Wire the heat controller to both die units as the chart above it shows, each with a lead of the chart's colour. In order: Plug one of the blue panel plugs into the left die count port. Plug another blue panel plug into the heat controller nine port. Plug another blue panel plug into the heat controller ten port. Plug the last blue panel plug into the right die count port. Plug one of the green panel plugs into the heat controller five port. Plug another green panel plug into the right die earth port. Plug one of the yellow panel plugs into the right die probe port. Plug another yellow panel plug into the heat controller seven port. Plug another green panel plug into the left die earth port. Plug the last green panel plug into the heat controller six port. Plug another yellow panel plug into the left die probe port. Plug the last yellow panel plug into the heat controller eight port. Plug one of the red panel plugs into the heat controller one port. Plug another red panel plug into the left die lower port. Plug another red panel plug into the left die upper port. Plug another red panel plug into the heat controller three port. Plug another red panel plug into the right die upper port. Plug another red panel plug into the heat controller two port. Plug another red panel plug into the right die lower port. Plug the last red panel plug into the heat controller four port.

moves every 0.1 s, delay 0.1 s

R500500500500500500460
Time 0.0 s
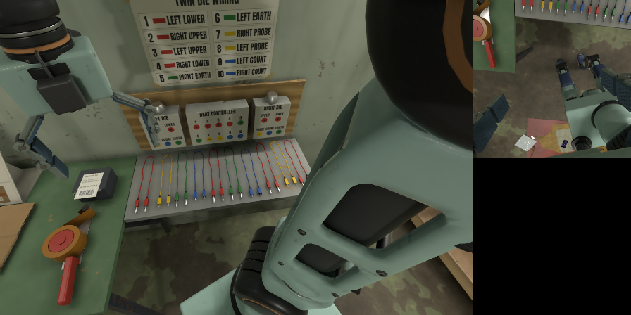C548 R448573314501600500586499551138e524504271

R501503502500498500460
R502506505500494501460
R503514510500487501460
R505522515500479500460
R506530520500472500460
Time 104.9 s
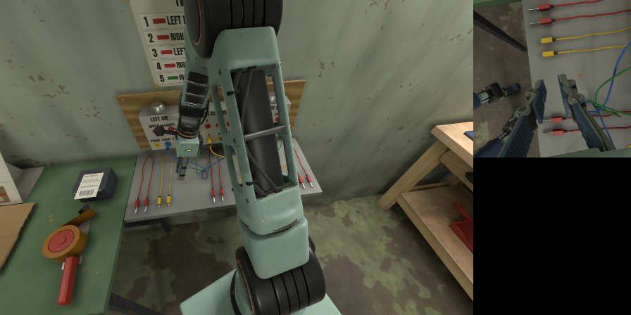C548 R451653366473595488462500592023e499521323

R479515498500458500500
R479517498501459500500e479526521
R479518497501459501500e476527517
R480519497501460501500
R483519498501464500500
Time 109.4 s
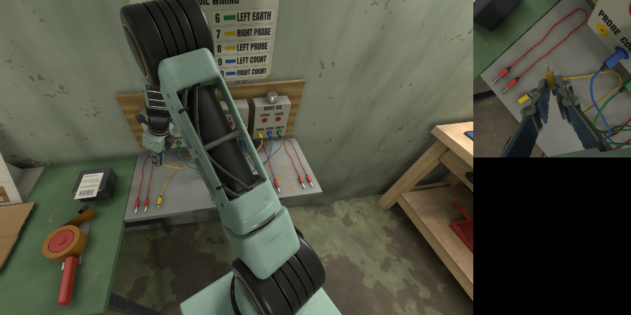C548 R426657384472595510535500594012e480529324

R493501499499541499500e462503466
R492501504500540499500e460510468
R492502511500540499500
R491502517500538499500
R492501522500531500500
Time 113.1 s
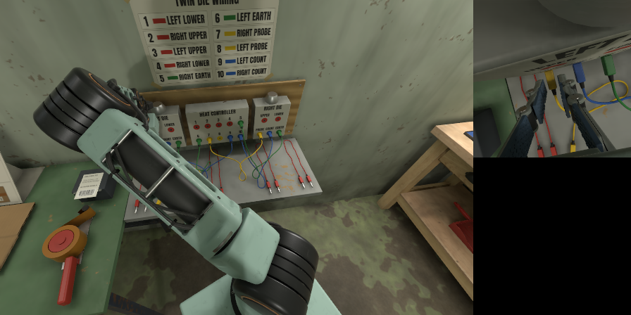C548 R418656405495595530599500517023e450548312

R501497499
R501491497
R502485489500498500500
R504482474500494500500
R507484461501486500500
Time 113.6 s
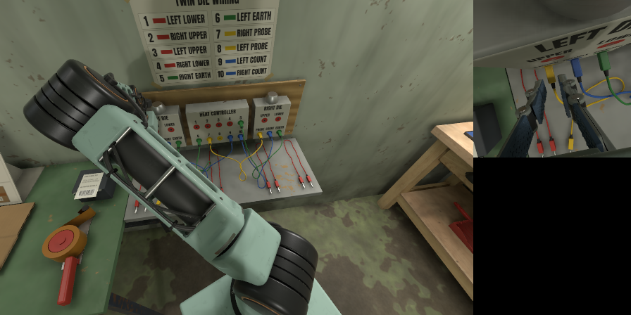C548 R419652401494595530598500519023e451545310

R508490454501475499500
R509496454500467499500
R509499458500463500500
R508499461500460500500
R507499466499460499500
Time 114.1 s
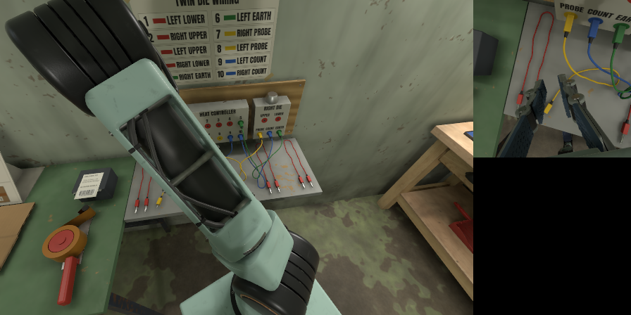C548 R423649377479595523573500568023e468525304

R506500470499459499500
R505502474499458500500e525495516
R505504477500458500500e519500517
R503506480500458500500
R502508484500457499500
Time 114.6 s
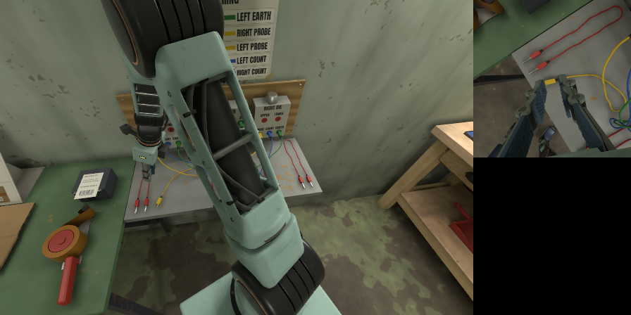C548 R426650362470595502504499600023e484519311

R501510490500457499500
R500513493500457500500
R500515498500458500500
R499516501500458500500
R498517501500457500500e487526523
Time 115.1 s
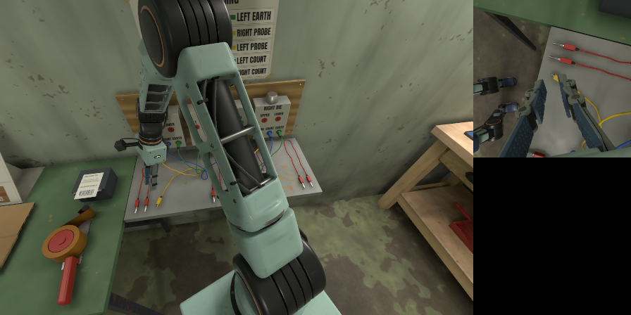C548 R427656358479596480430500571023e485527325

R497518501500459500500
R497520500501460501500
R497521500501462501500
R498519500501468500500
R498516500501477500500
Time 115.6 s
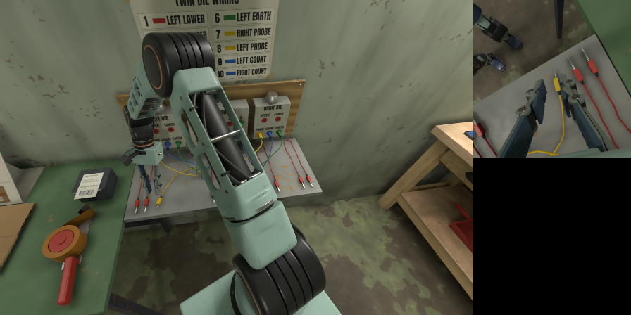C548 R425667358499595470400500503023e478541335

R499513500501486500500
R500509500500493500500
hold
R500501500
hold
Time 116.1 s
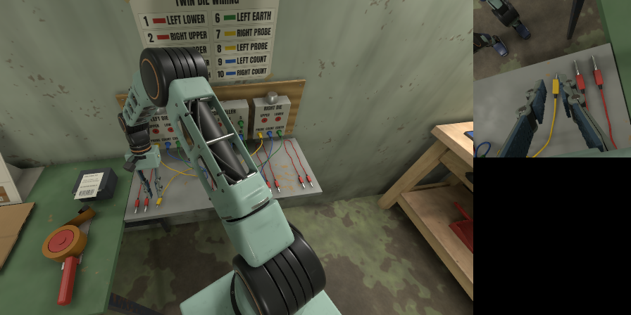C548 R425672358505595471401500484023e474548338

hold
R500501503500505501500
R500504506500511501500
R501510509500517500500
R500517510500520500500
R500521507500514500500
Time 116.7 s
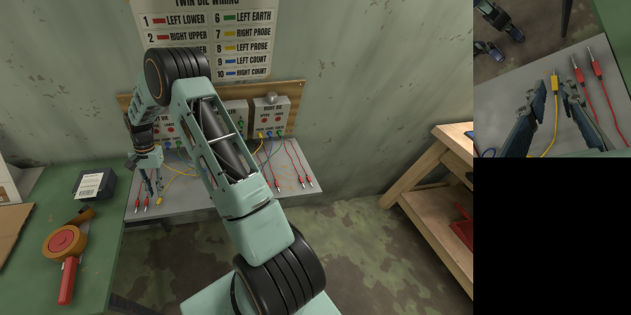C548 R425674360500596471400500499023e476548339

R500522503500507500500
R500519501
R500514501e494508501
R500509500e495505500
R499506499500500500477
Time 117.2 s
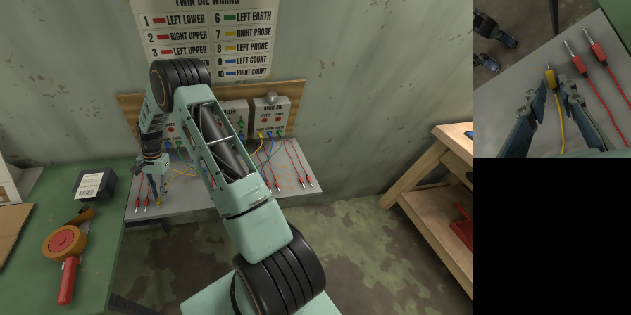C548 R425684362496596471401500513023e474554342

hold
hold
hold
hold
hold
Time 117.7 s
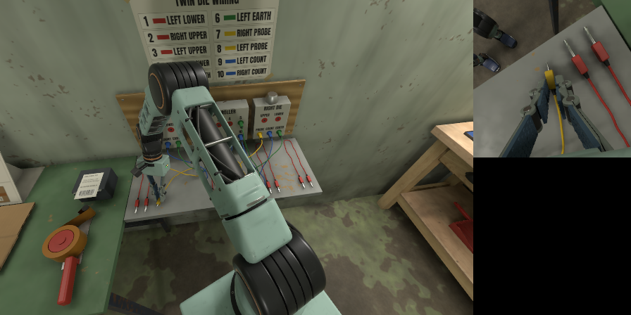C548 R425686362496596471401500513012e474555342

R500499500
R500493500
R500484500500502500500
R501471500500509500500
R503461500500517500500
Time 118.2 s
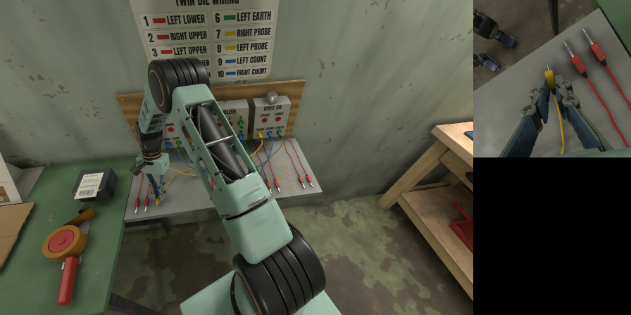C548 R425683362495596471401500515012e475553341

R508453500500525500500
R514451501499530500500
R520453502498532500500
R524457503498534499500
R527461504499535499500e521465467
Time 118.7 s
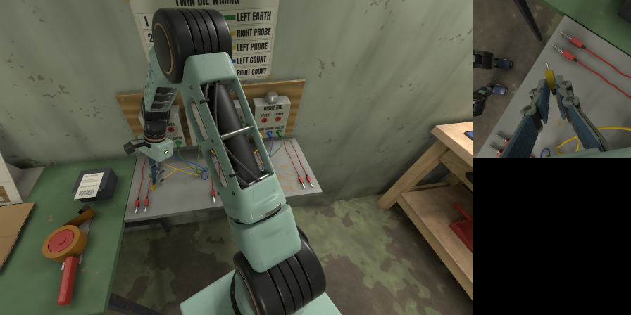C548 R431658363482596478420498559012e487531331

R529465506499535499500e519469466
R530469509499536500500e518475468
R531474512499536500500
R531479514499536499500
R532484516499537499500
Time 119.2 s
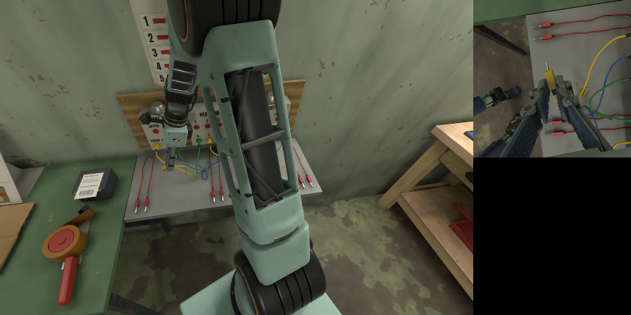C548 R447639367471595494477499597012e498515312

R533491518499538499500
R533496520500538500500
R532499522500537500500
R532500523499537499500
R532501525499537499500
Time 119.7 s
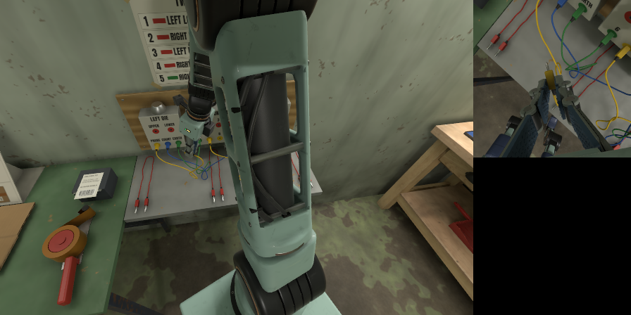C548 R464634378474595514547500589012e503510304

R532502528500537499500
R532507531500537500500
R529515532500534500500
R524527534500530500500
R517537533501523499500
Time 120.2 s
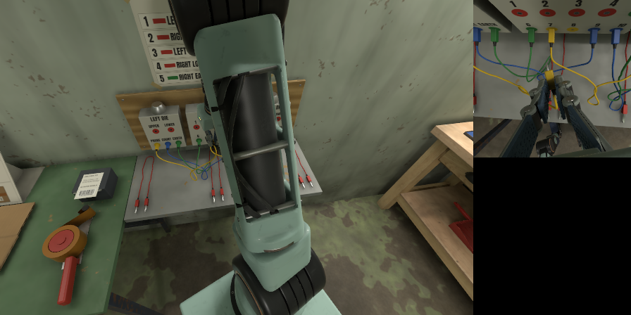C548 R481638393488596526592500539012e497513309

R509540528501514499500
R501535521501505500500
R499524514
R498514509
R498506504
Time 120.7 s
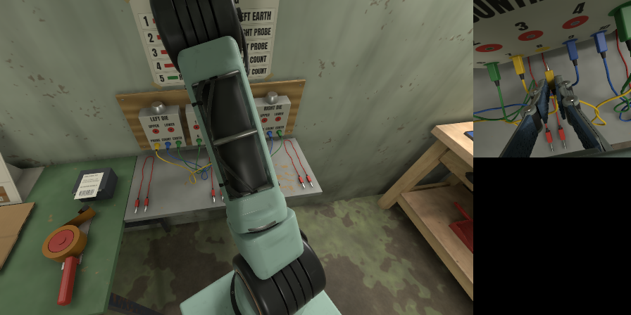C548 R486655407496596529599499517012e490526325

R499501501500500500500
hold
hold
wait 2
R499501504500500501500
R498501508
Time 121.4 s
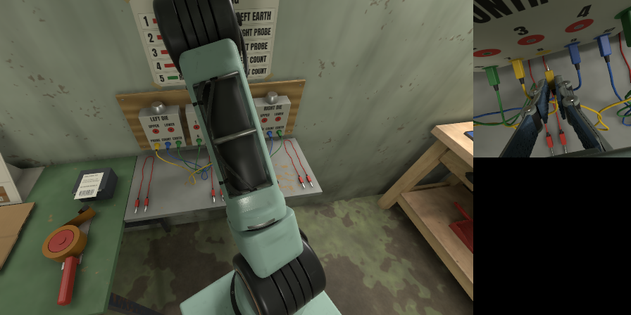C548 R485657408496596529599499517012e490527327

R498501510
R498500509
R499499508
R499500508e496505503
R498500509e496505504
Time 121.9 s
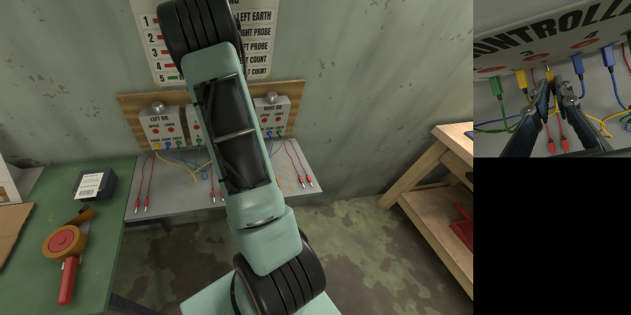C548 R485657412495596528599500517012e489529329

R498500511e497505504
R498500511
R498500513
hold
hold
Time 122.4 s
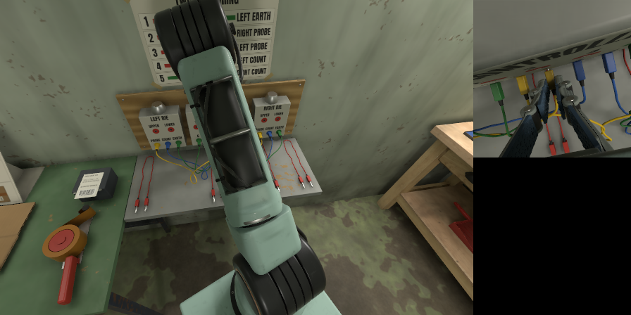C548 R484657416495596527599500517012e487531332

R499500503
R500500499
R500500498
hold
hold
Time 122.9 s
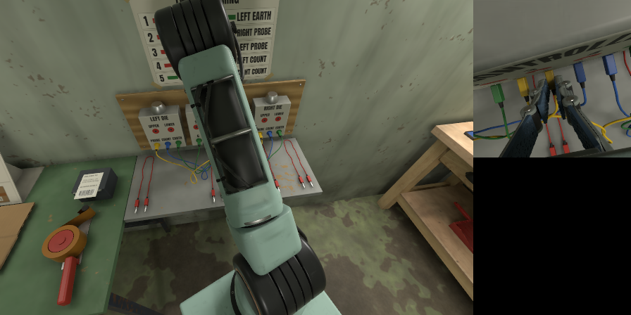C548 R484657415495596529599500517012e488530330

R500500498500500500511
hold
hold
hold
R500496499
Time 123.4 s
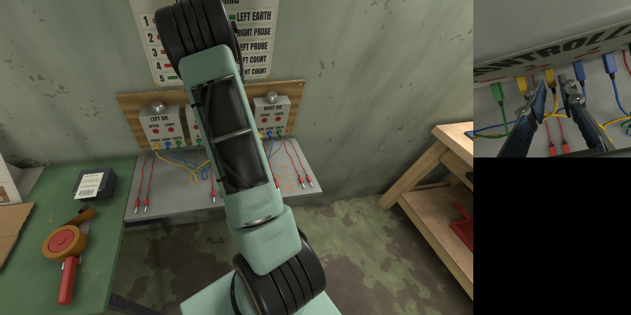C548 R484657415495596529599500517023e488530330

R501490497
R502484488500497500500
R505482474500491500500
R507485464500483500500
R508492458500472500500
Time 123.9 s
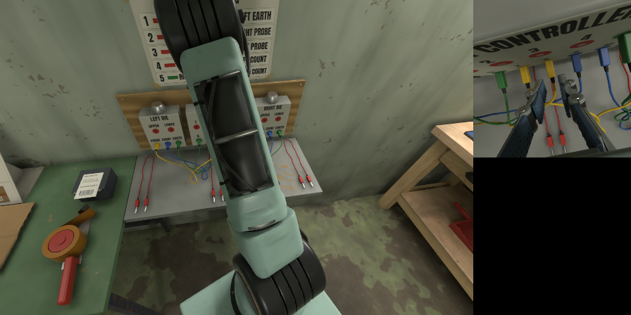C548 R485651409493596529597500523023e492524324

R508498459500464500500
R507500464500461500500
R506500467500459499500
R505500470500459500500
R504501473499458500500
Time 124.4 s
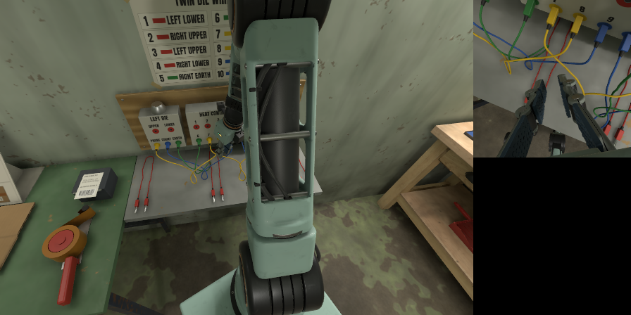C548 R489649388478596519564499577023e512516318

R503503477499458500500e513503507
R501506480500457500500e510506511
R500508484500459500500
R500509488500459500500
R499511491500457500500
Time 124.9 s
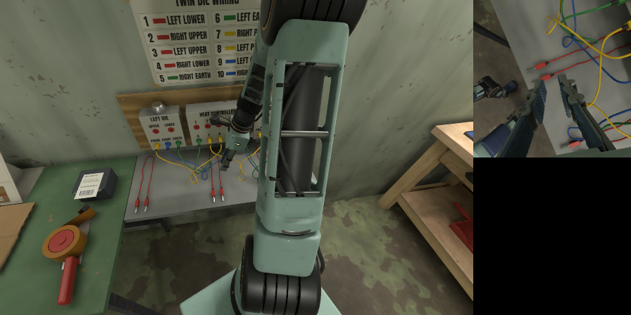C548 R490651376471596497490500600023e520518321

R498512495500458499500
R496514499500458499500
R495516501501458500500
R496517501501458500500
R496517500501460500500
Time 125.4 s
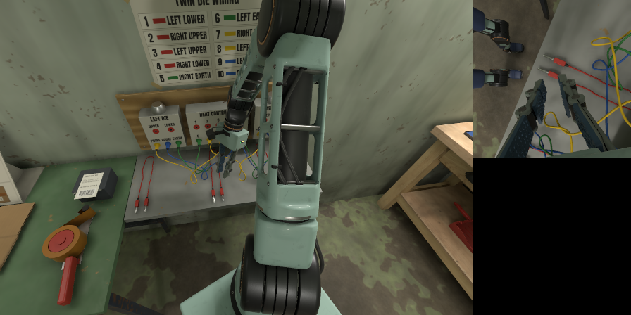C548 R489659373482596476420500561023e521527334

R495519500501460500500
R496519500501464500500
R497518500500470499500
R498515500500478499500
R498511500501488500500
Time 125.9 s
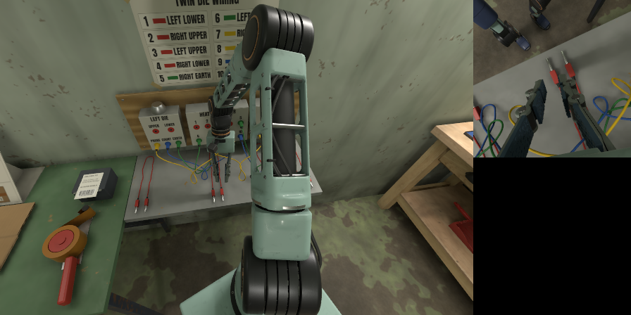C548 R487668373502595470400500495023e516537343

R499507499501494500500
R500503500
R500501500
hold
hold
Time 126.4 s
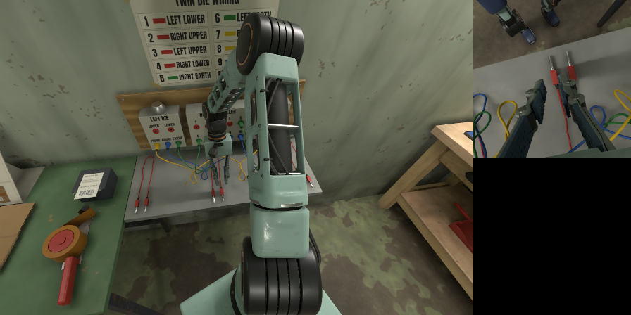C548 R487672373506596471402501482023e514539345

R500505500500501501500
R499512499
R499520499e505514510
R498524500
R500522500500501501500
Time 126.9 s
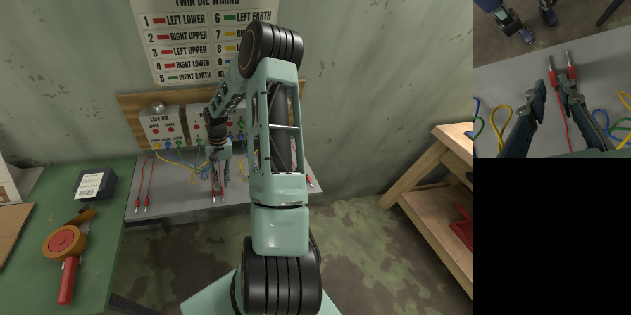C548 R487678373505595471402500483023e515542347

R500518500
R500512501
R500507500500500500477
R500503500
hold
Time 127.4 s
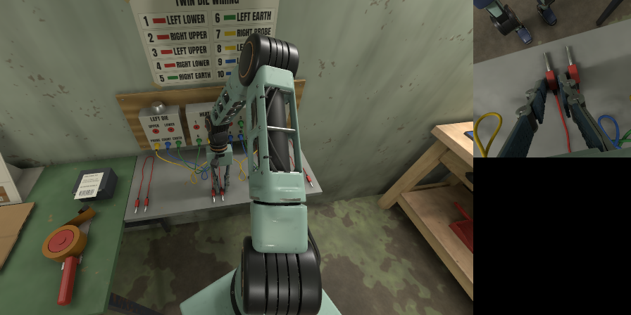C548 R487685373504595470401499483019e515548351

hold
hold
hold
R500499500
R500493500500501500500
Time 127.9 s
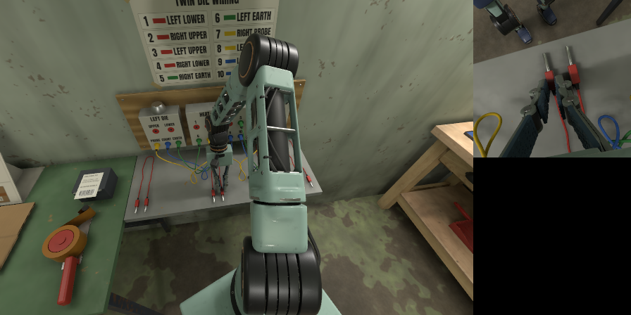C548 R487685373504595471401499483012e515548351

R500485500500504500500
R501474501500513500500
R501467503499522500500
R500461508499530500500
R498459513499535500500
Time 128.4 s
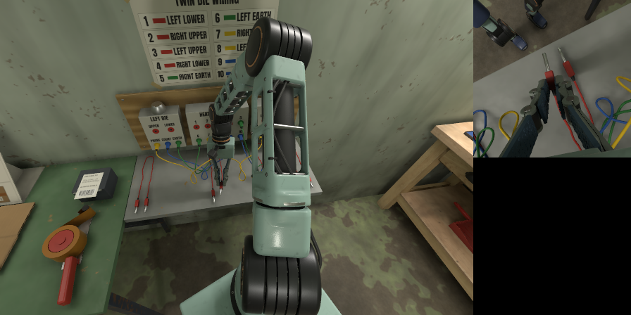C548 R487673374497596471400499508012e518541346

R495461516499536500500
R493464518499537501500
R491467518499538501500
R490469518499538500500
R489472517499538500500
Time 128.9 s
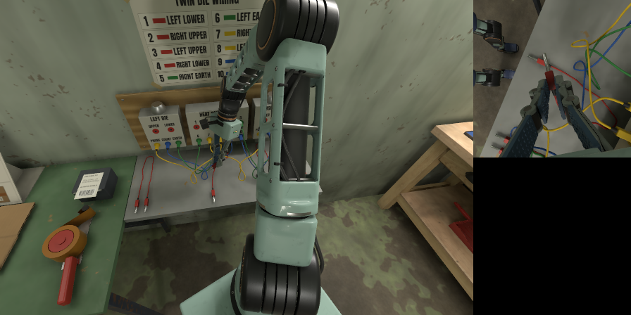C548 R483653383479596480430499571012e521529336

R488474516500540500500
R488477513500540500500
R488480511500540501500
R487484508500540501500
R487488506499541500500
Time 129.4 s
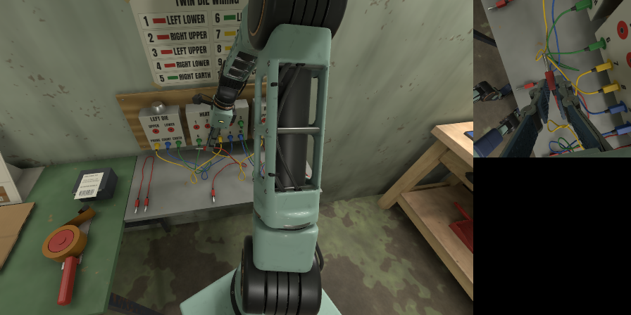C548 R476640391470595500498499600012e517520325

R487493502499542500500
R487498499500542500500
R488499498500541500500
R487500500499541500500
R487501505499541500500
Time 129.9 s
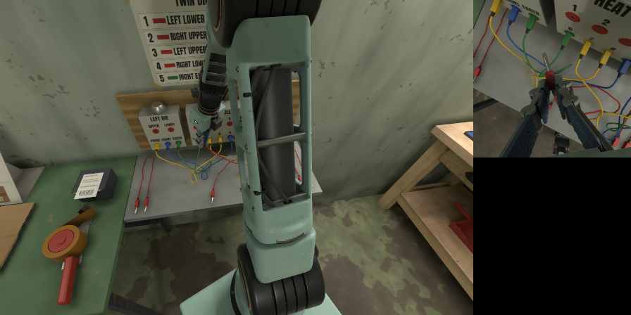C548 R469638391479595521570499572012e507514314

R487501510499539500500
R489500515500533500500
R493500518500525500500
R496501516500516500500e478510505
R498501513500507500500
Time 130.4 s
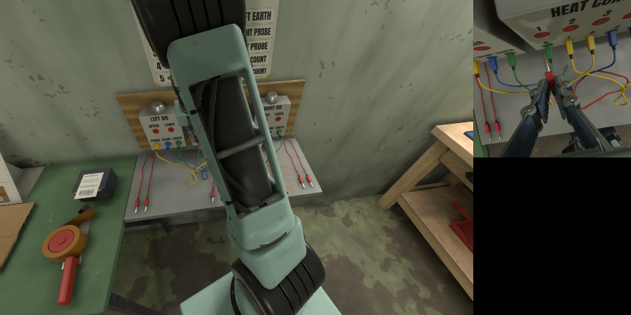C548 R464637398495596529598499520012e490517311

R498500507
hold
hold
hold
hold
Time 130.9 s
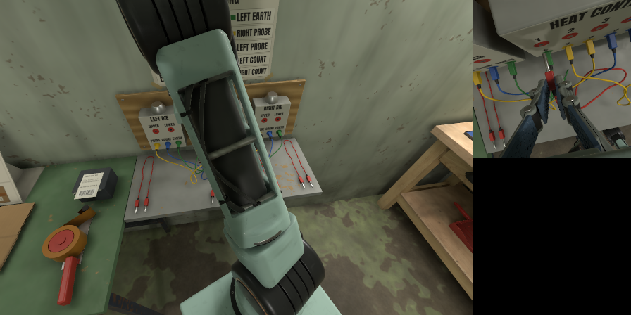C548 R463638401496596529599499517012e486519313

R500501504
R499501508500501501500
R499501509
R499500509
R498500509
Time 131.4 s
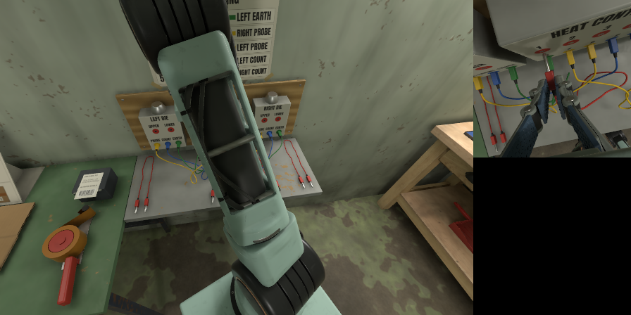C548 R463638404495595529599500516012e486520314

R498501510
R499500512
R499499511
R499500513
R499500514
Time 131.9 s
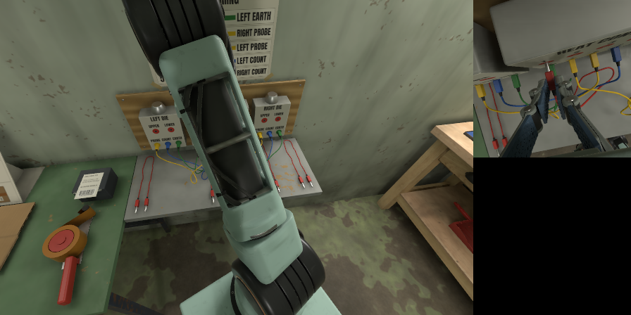C548 R462638409495596528599500516012e485523318

R499500515
R498500518
R499500515
R500500508
R501500504
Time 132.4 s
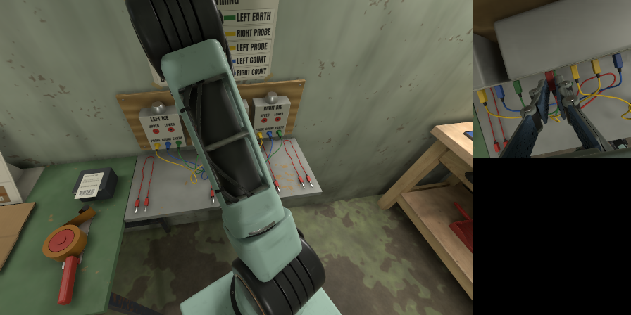C548 R461638413495596528599500516012e484525322

R501500499
hold
R501499499
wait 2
R501499499500500500511
hold
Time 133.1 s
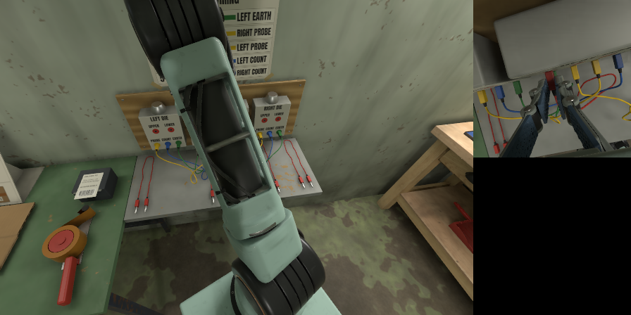C548 R461638412495596529599500516012e485524320

hold
R500500499
hold
hold
R500496499
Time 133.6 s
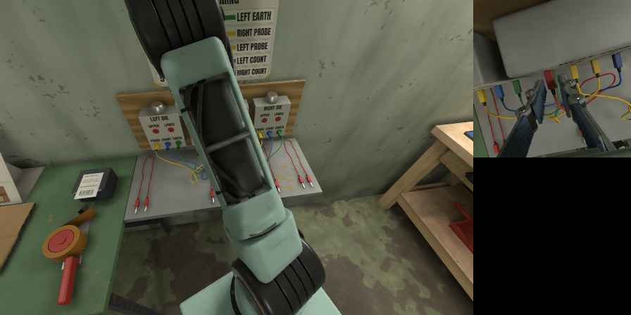C548 R462638411495596529599500516023e485524320

R500490497
R502485487500497500500
R505483472500491500500
R508485461500482500500
R511492457500471500500
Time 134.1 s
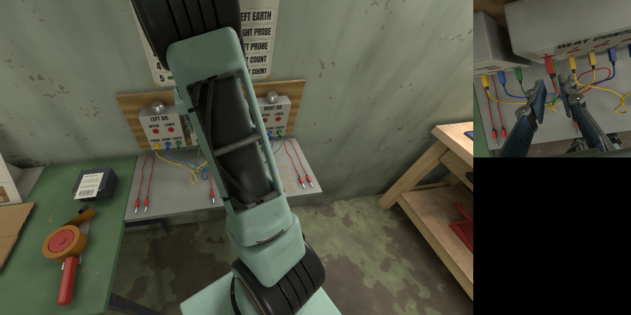C548 R463632403492595529597500526023e489519314

R512498459500463499500
R512500463500459499500
R511500467500458500500
R511500471499458500500
R510502475499458500500
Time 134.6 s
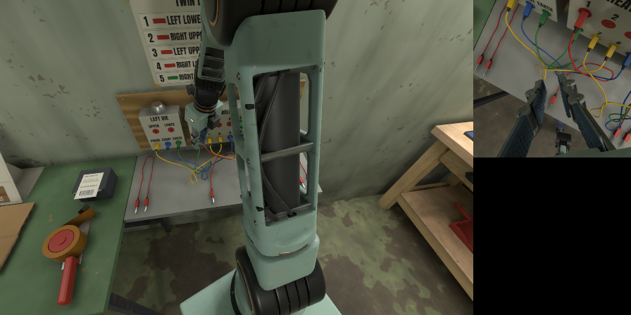C548 R470631382475595517556499583023e507510305

R509507478500457500500
R509511482500458500500
R508514485500456499500
R507517490500457499500
R505521494500458500500
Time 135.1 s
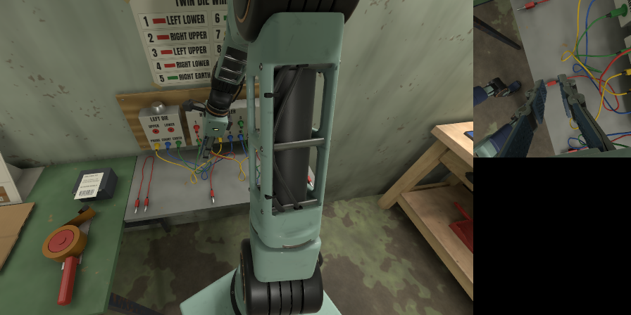C548 R474636372471596494478500598023e513512310

R505524497500458500500e498518532
R504526500500458500500
R503529502500458500500
R503532502501458500500
R502534502501459500500
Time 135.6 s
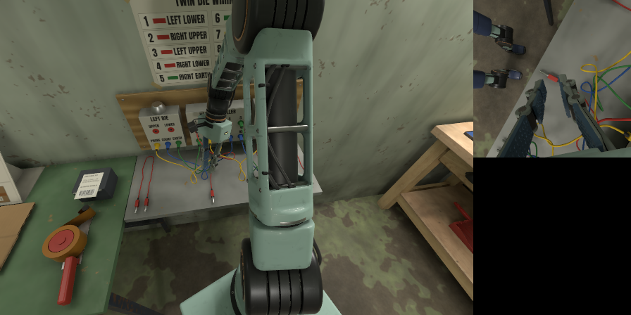C548 R477650371485595474414500552023e512522328

R501535501501460500500
R500535501501465500500
R500531501502473500500
R500525500502481500500
R500518500501490500500
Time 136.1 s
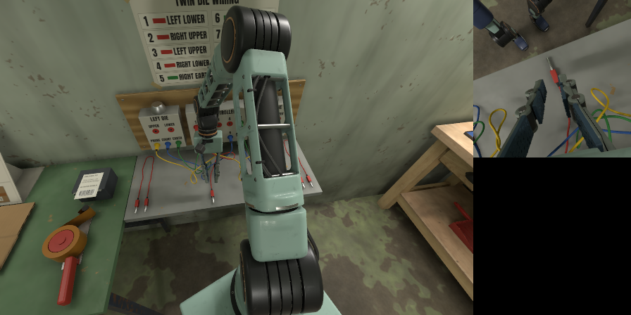C548 R478668372503595470401500490023e508536341

R500511500501496500500
hold
hold
hold
hold
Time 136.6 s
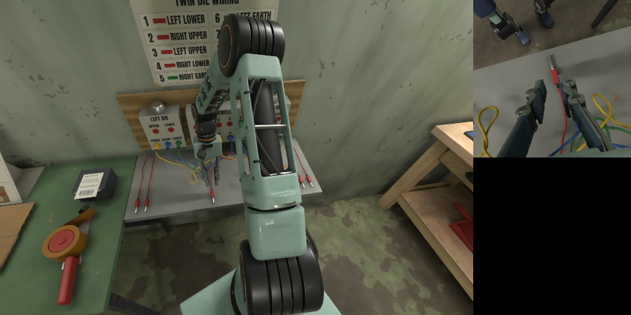C548 R478672372505596471401500483023e506539344

R499506499500499500500
R498512499500498500500
R497520499499497500500e502515511
R498524499e502518513
R499523499500499500500e499515510
R499517500
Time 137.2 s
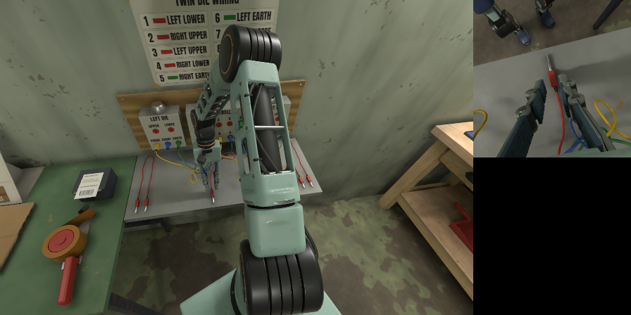C548 R477680371506595470402500480023e506544348

R500511500
R500507500500500500477
R500503500
hold
hold
